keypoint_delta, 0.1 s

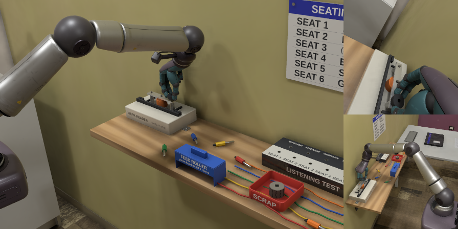R -48 602 1333, 0 100 0, -51 0 86, 19, tips 15 28 124, 24 62 125, 6 64 125, -10 40 60, -21 40 54. Base. Camera 701, -3 45 89, 100 8 0

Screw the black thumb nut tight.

R500500500483499510520499492t501508498i499496499m500495498r500501497l500501498 B500500500
